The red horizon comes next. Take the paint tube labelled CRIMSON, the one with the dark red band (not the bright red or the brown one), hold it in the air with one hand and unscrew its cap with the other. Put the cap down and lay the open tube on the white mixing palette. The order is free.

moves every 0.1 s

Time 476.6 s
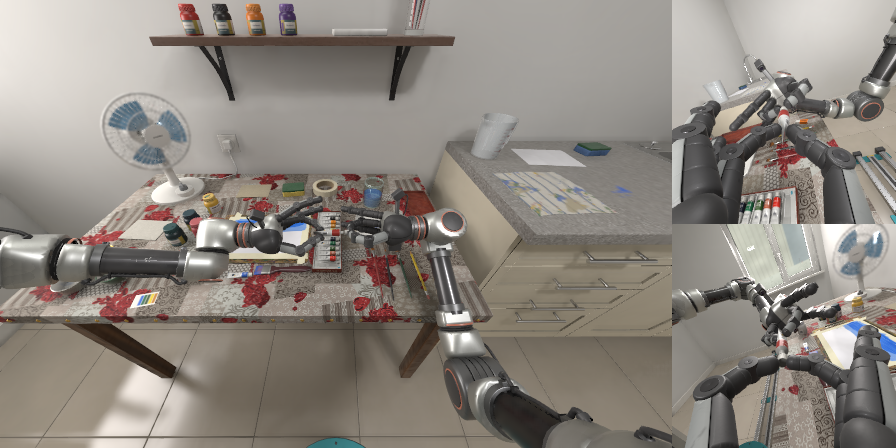C542 R505593344400502495496529596006t500486629i523587641m500510630r477587641e570637278 L488592343600500504504538408003t500511644i523422645m500490646r477422645e364561295 E500542

hold
hold
R509500500501500497500 L496501504
R519502499503501491500 L493503510500499501500
R525510497507503479500e535491507 L500505517499497505500
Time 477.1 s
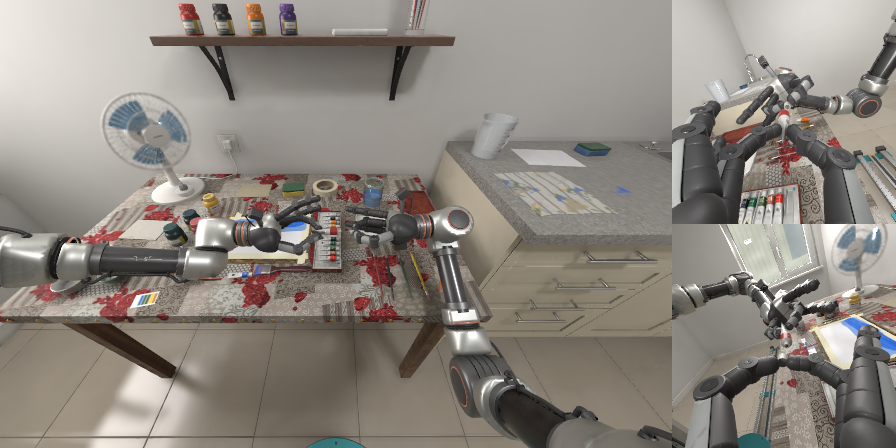C542 R508593344400506496497528596006t500486629i523587641m500510630r477587641e575636279 L486593344600500504504538408003t500511644i523422645m500490646r477422645e364561295 E500542

R525519493511504468500e544485510 L509506523497494510500
R519527491512503463500e544482511 L515505525497491512500
R510532490511502461500e536480512 L517504525497490512500
R502535490510500461500e535472518 L517505524497490512500
R498536491509499461500e534463526 L518505524497491513500
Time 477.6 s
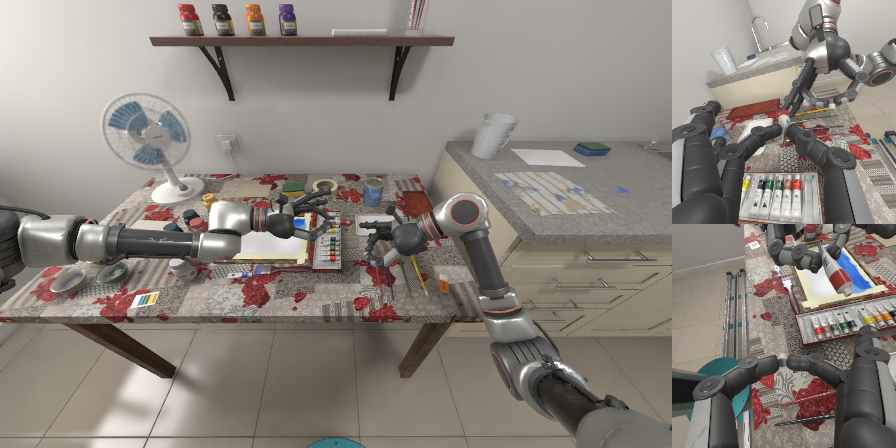C542 R518610339428569508513501599006t500486629i523587641m500510630r477587641e596626285 L493597358596521519510535407003t500511644i523422645m500490646r477422645e370558301 E500542

R497537492508498461500e523458534 L519505524497490513500
R496538493507497461500e509453541 L520504524498490513500
R495539495505497460500e494449546 L519504523498490512500
R495538496504497463500e481451545 L519504523498490512500
R497532497502497477500e485468528 L520505523497489512500
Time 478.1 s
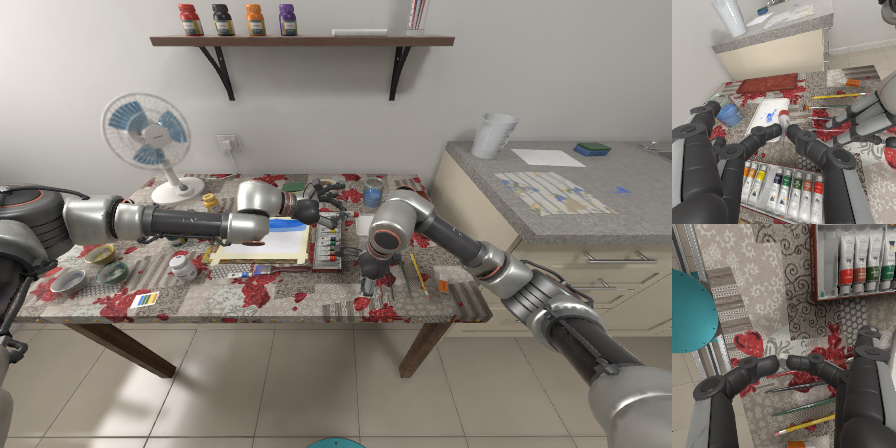C542 R517632336492598518502482598006t500486629i523587641m500510630r477587641e598600307 L504600372584544533519533408003t500511644i523422645m500490646r477422645e383555311 E500542

R500526498500499491500e496486510 L521504522497489512500
R501520498e501498500 L520503518498491510500
R500514498 L515502514499493508500
R498509499 L509502511500495506500
R499506500 L506502508500496504500
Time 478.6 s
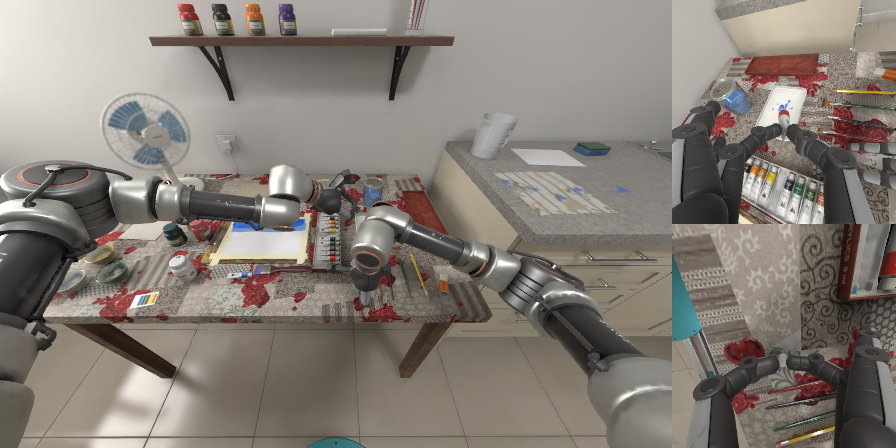C542 R517641336500598518500482598006t500486629i523587641m500510630r477587641e597598309 L512601381570558542526534410003t500511644i523422645m500490646r477422645e397552318 E500542

R500504500 L504501505500497503500
R500505500 L504500502
hold
hold
hold
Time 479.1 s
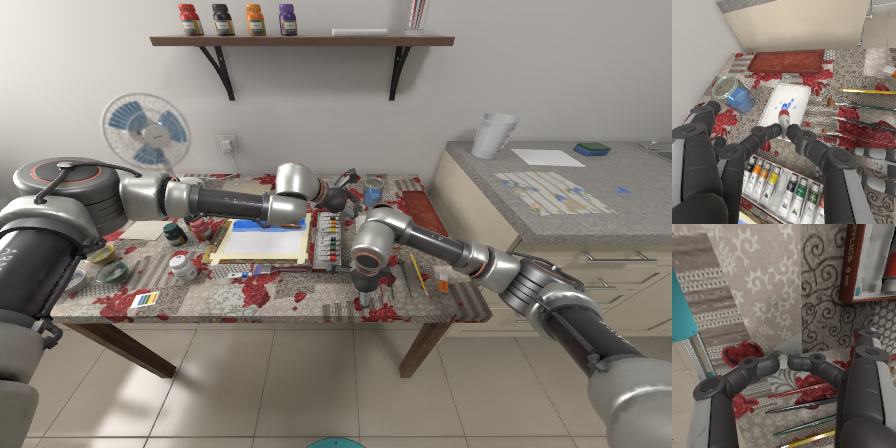C542 R517643336500598518500482598007t500486628i523587641m500511629r477587641e597598309 L514602383567560544528535410003t500511644i523422645m500490646r477422645e400551320 E500542

Rt500502499m500496499 L502502505t500496499m500508497
Rt500500499i500501500m500500501r500501500 L506505510t500497499i500499499m500507497r500499499
Rt500499500m500501500 L510509514499500499500i500497499m500506497r500497499
R500501500t500498500m500502500 L512512519t500497499i500495498r500495498
R501494499t500497500m500503500 L515516524500501498500i500495498m500505498r500495498e527503508
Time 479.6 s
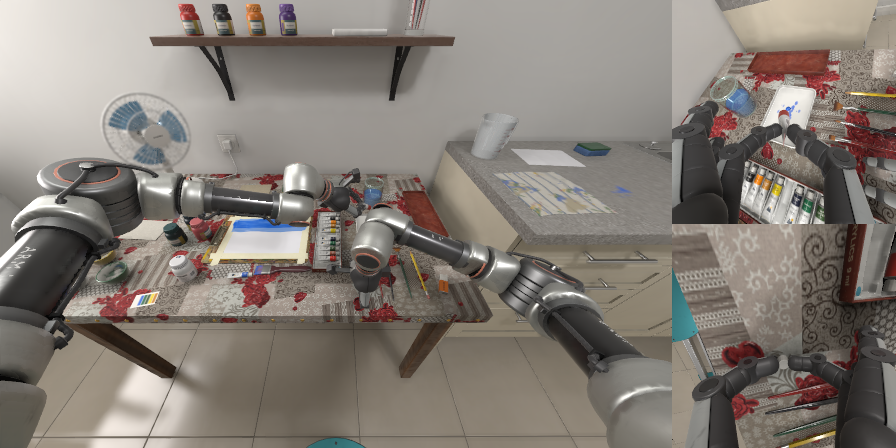C542 R517643336500598518499482598009t500486628i523587641m500512629r477587641e598598309 L518606389567560543528533410003t500512644i523420644m500490646r477420644e406553322 E500542

R502484499t500496500i500499501m500503500r500499501 L518520528500501498500i500496498r500496498e531505509
R505472497t500494500i500506496m500506501r500506496e506476509 L518523529500500498500i500496498r500496498e536507508
R508463494i500510493r500510493e511463513 L517526527500500498500i500496498r500496498e539506507
R515459490t500497501i500511492r500510492e518454511 L514528523500500498500t500498499m500505498e539505505
R520456487e522452506 L513529519500500499500e545496504
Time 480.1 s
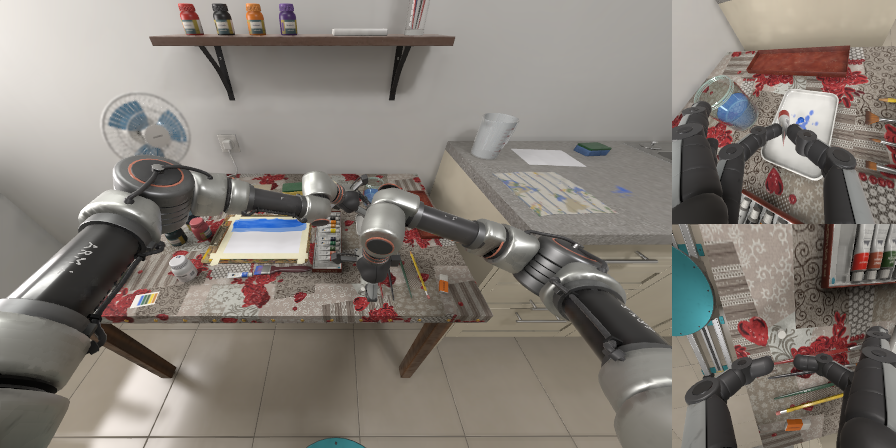C542 R521627333500598518500482598021t500480628i523595636m500518630r477595636e603583313 L527619403570557542528531409004t500512644i523414641m500490646r477414641e426554325 E500542

R525455484e527453499 L509528515500500499500i500498499r500498499e546494500
R530455480i500504497r500505496e529458493 L506524511500500499500m500504498e533502500
R530460480i500504496r500505496e531461488 L503520506500500499500e516513500
R526469482e525471487 L501516503i500499499r500499499
R520478487i500503497r500504496e519483488 L499513501501501497500
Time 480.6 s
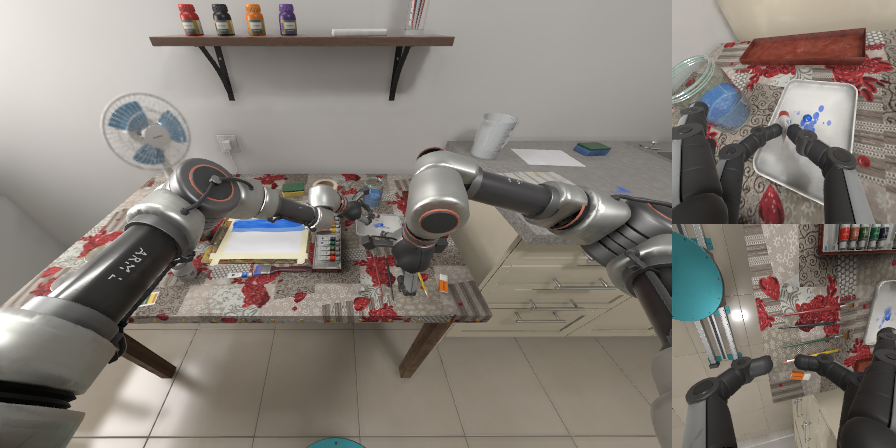C542 R536605324499598519500481598022t500479629i523600631m500518630r477599633e618562309 L530631408572556541528530409004t500512644i523412640m500490646r477412640e442556326 E500542

R514486491r500504496 L497511500502502494500e486526500
R508492495 L494510500502501494500e482527500
R503497498 L494509500502501494500e487523500
Rr500501499 L497506500e495514500
L499505499m500503499e498506499
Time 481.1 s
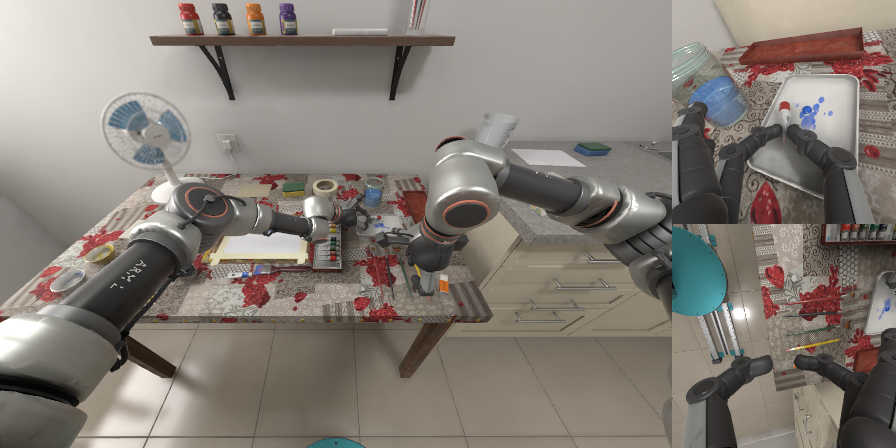C542 R540601321500598518500482598022t500479629i523602629m500518630r477602629e622560306 L528636408578548541528531409003t500512644i523412640m500491645r477412640e436567325 E500542

Le499503500
L500501500
hold
Lt500498500
hold
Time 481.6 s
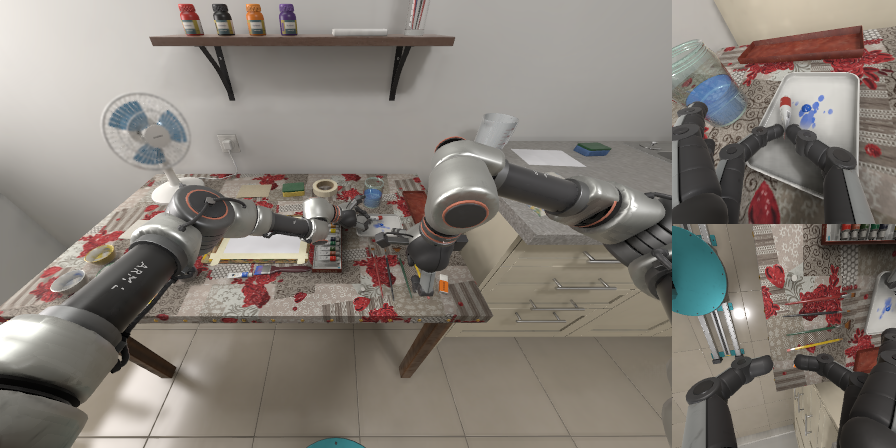C542 R540601321500598518500482598022t500479629i523602629m500518630r477602629e621560306 L528637408578548541528531409001t500511644i523412640m500492645r477412640e436568325 E500542

Lt500499500m500501500
Lt500501500m500499500
Lt500502500
Lt500503500m500498500
Lt500503500m500497500
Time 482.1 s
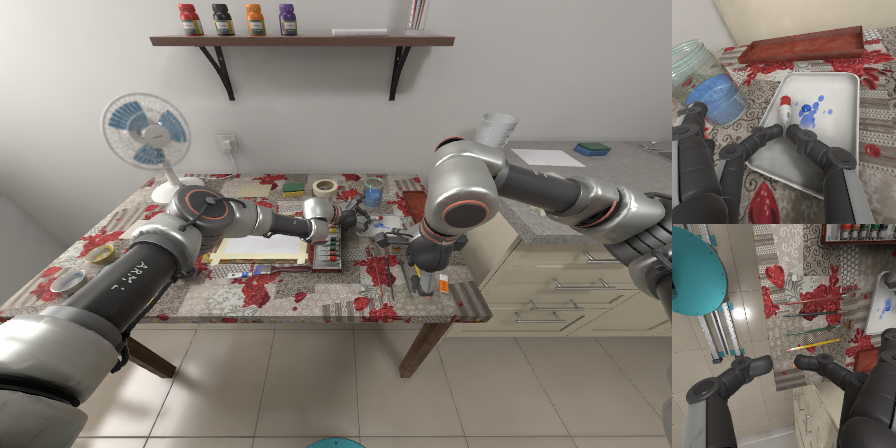C542 R540601321500598518500482598022t500479629i523602629m500518630r477602629e621560306 L528637408578548541528531409003t500512644i523412640m500491645r477412640e435568325 E500542

Lt500507500i500495497m500492501r500495497
Lt500509500i500490493m500490501r500490493
Li500489492m500491501r500489492
Li500491493m500494501r500491493
Lt500503501i500494495r500494495
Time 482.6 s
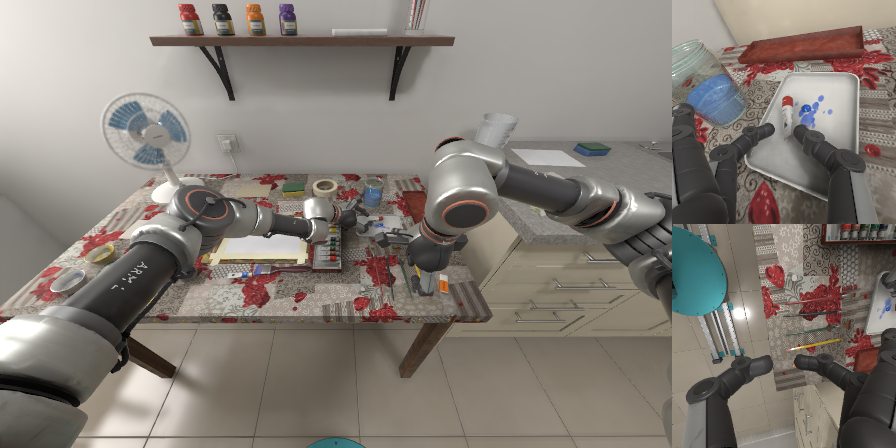C542 R540601321500598518500482598022t500479629i523602629m500518630r477602629e621560306 L528637408578548541528531409022t500521644i523401632m500481646r477401632e436568325 E500542

hold
Li500498498m500499500r500498498
Lt500501500
Lm500499500
L499497500
L497493499t500501500
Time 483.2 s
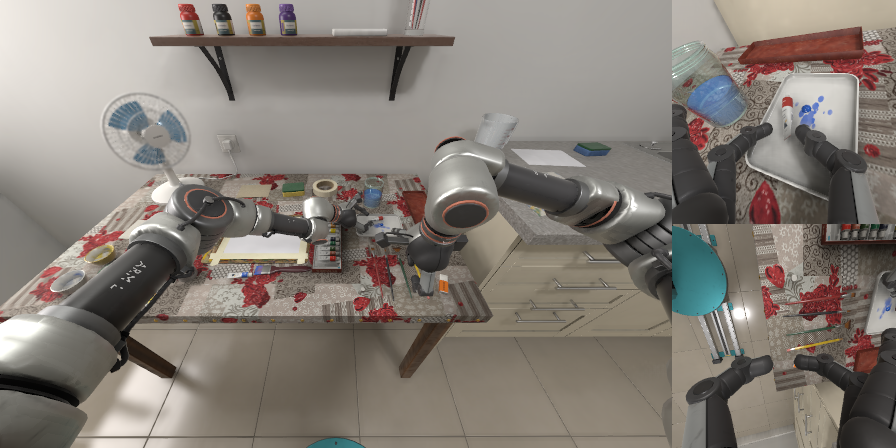C542 R540601321500598518500482598022t500479629i523602629m500518630r477602629e621560306 L528636407578548541528531409026t500523645i523398629m500479646r477398629e435567325 E500542

L494485498
L490477497
L485471495
L479464493
L474461492
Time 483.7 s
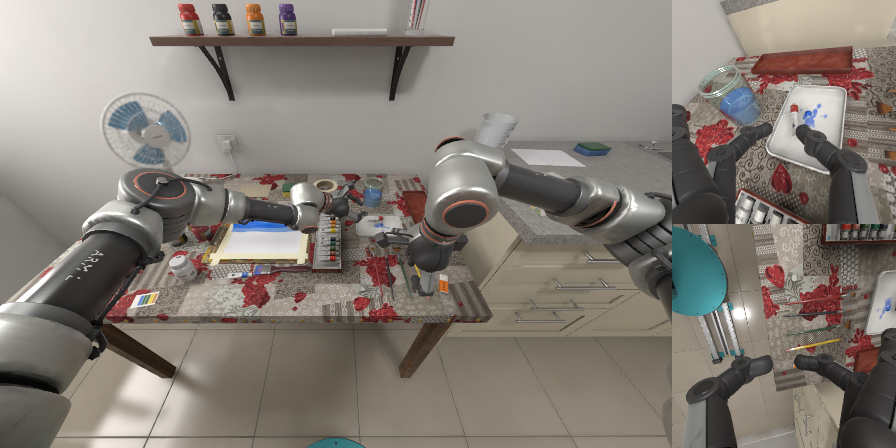C542 R540601321499598518500482598022t500479629i523602629m500518630r477602629e621560306 L519621405578548541529531409026t500523645i523398629m500479646r477398629e421559325 E500542

L472461491
L474466491
L479474492
L485482494
L489488496
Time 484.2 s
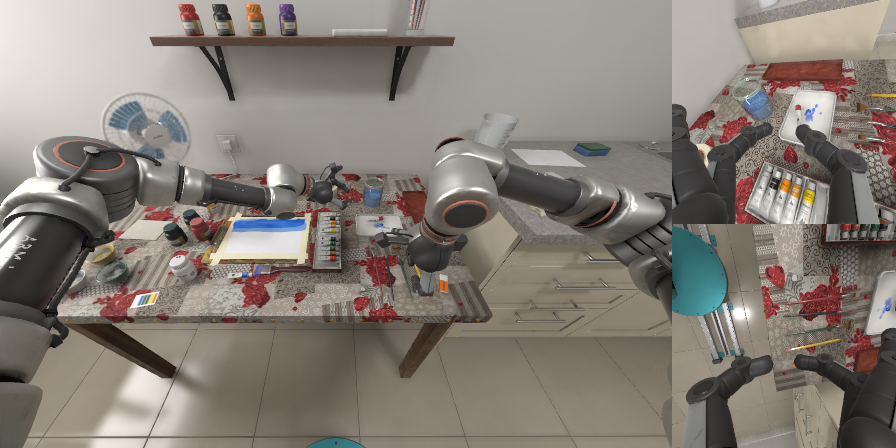C542 R540601321499598518500482598022t500479629i523602629m500518630r477602629e621560306 L508606402578548541529531409026t500523645i523398629m500479646r477398629e407545322 E500542

L494493498
hold
hold
hold
hold
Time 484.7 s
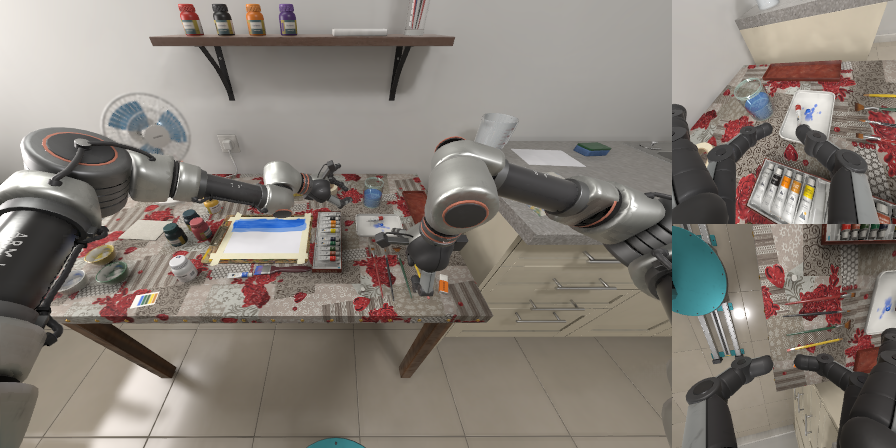C542 R540601321500598518500482598022t500479629i523602629m500518630r477602629e621560306 L507605401578548541528531409026t500523645i523398629m500479646r477398629e406542321 E500542

hold
hold
hold
hold
hold
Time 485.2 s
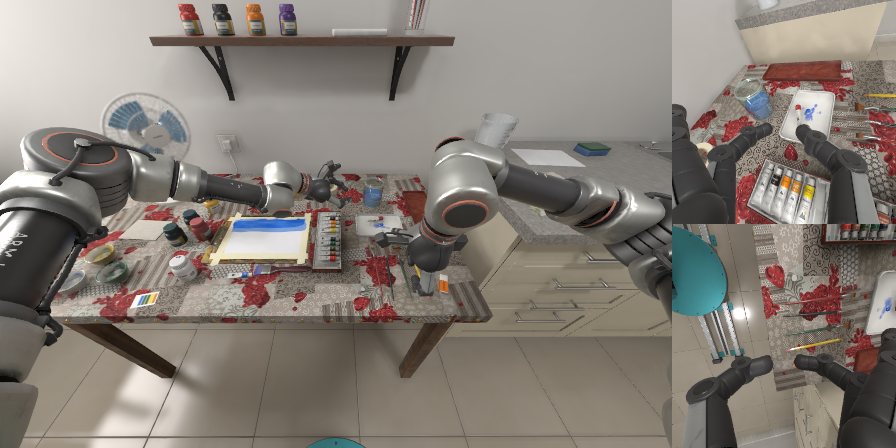C542 R540601321500598518500482598022t500479629i523602629m500518630r477602629e621560306 L507605401578548541528531409026t500523645i523398629m500479646r477398629e407542321 E500542

done
